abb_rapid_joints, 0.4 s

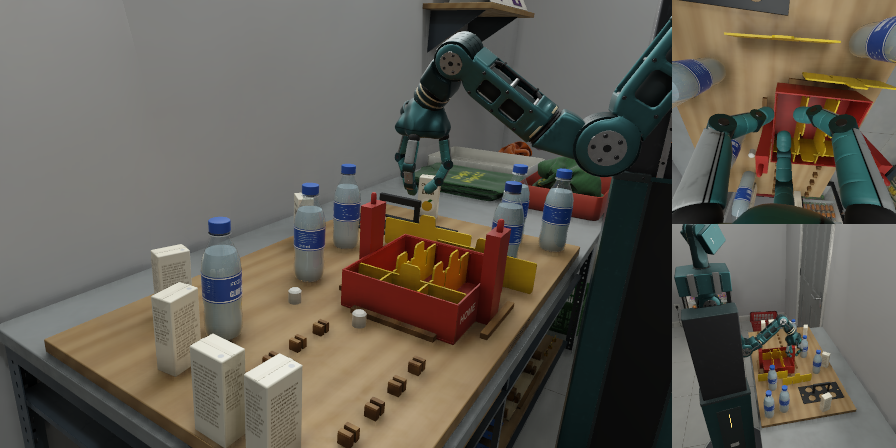R joints 84 19 105 -22 -91 -149, 87 -441 193, 2 -1 -100, 53 85 0, 27, tips 0 -22 153, 19 11 153, -19 11 152. Torso joints 800. Base. Camera 1001 -157 434, -85 -42 -32, -45 89 3
MoveAbsJ [84.0,19.3,105.3,-22.4,-90.7,-148.9], vmax, fine, tool0;
g_MoveTo 27.4;
Set_thumb [0.0,-22.4,152.9];
Set_index [19.0,11.0,152.7];
Set_middle [-18.9,10.9,152.4];
Set_torso [799.7];
Set_base [0.0,0.0,0.0];

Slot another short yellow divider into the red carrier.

MoveAbsJ [95.6,16.7,98.8,-18.4,-79.8,-153.3], vmax, fine, tool0;
g_MoveTo 27.6;
Set_index [19.0,11.2,152.6];
Set_middle [-18.9,11.1,152.4];
